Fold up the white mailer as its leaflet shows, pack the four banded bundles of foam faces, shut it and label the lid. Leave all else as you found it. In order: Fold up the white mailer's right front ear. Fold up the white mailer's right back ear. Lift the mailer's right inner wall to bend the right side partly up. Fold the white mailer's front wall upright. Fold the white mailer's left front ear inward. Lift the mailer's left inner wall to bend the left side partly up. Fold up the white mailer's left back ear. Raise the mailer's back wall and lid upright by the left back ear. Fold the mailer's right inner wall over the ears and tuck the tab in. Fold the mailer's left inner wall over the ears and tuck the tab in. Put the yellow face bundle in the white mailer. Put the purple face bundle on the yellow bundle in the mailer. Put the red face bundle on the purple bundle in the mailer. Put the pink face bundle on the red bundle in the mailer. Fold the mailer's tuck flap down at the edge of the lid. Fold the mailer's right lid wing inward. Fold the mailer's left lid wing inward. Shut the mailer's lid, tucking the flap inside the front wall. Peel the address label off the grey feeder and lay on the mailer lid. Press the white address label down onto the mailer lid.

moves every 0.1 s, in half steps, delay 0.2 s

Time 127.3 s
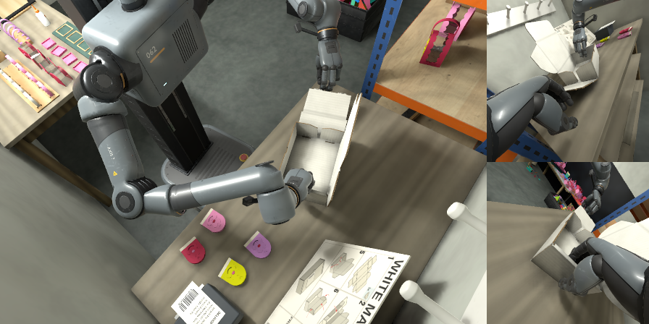C560 R510704336521598500535492594020t517528624i525565625m506565624r487539566e408667322 L537701431490596473480524595024t517474624i525433625m506433625r487460566e487646536

L497462446496516498500
Rr500501505 L495468444495518496500
R495526496 L496476441495518496500
Rr500501504 L498490437495518496500
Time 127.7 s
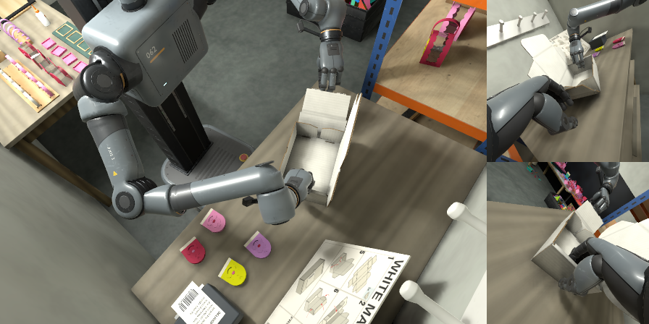C560 R510704336521598500534493594020t517528624i525565625m506565624r487539567e408667322 L536691418490595472492528596024t517474624i525433625m506433625r487460566e494648531

L496502434495518496500
L494508433495516496500
L494510433494516494500
L490508435495514496500
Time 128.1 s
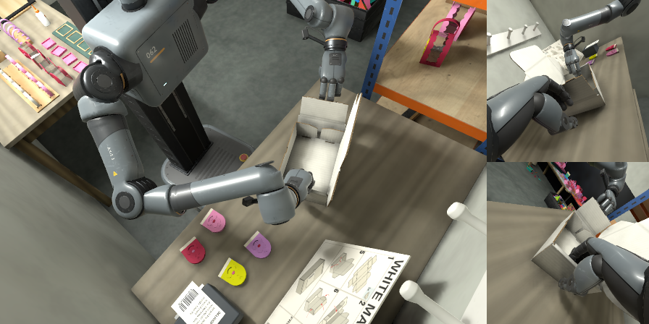C560 R510704336521598500535493594020t517528624i525565625m506565624r487540566e408667322 L535690405489595470506531595024t517474624i525433625m506433625r487460566e501655521

L487508435498514497500
L487514437501514494500
Rr500500504 L487524442506514491500m500499500
L488534455517512489500
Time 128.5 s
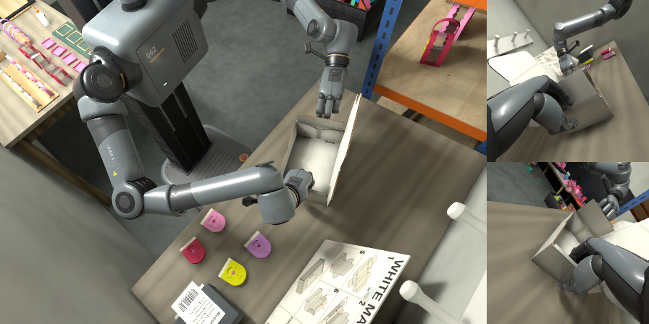C560 R510704336521598500535493594020t517528624i525565625m506565624r487540566e408667322 L532691391488594469518533593023t517474624i525433624m506435624r487460566e506661509

L494540468526510489500i501493502m500497501
L498542482524508490500m500496502
L500542493515504493500i500499500m500496502
L502538499i500501500
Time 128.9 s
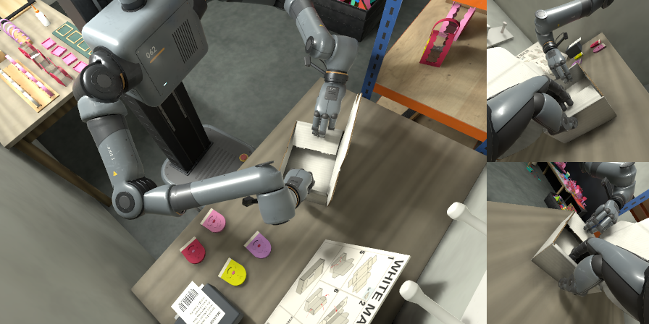C560 R510704336521598500535492594020t517528624i525565625m506565624r487540566e408667322 L530697384494598482528519594025t517475624i525433625m506434623r487460566e512662498

L502530499504500500500t500497499m500499501
Lt500496499
Rr500499504 L503512501m500501500
Lt500495499m500502500
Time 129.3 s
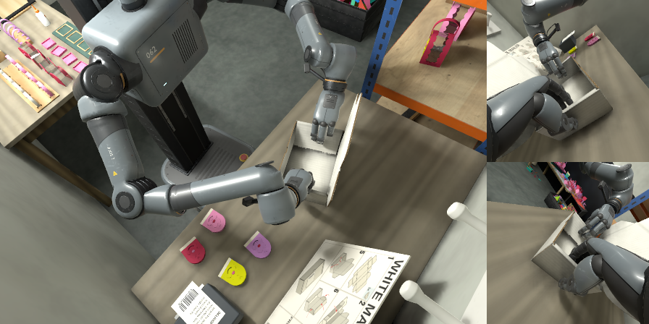C560 R510704336521598500535492594020t517528624i525565625m506565624r487540566e408667322 L530702383496599486531514594028t517476624i525432625m506430625r487460566e512662495

R498526497
Li500502499m500502499
Lt500495499m500502499
L502508499502498499500t501492498i500505499m500505498
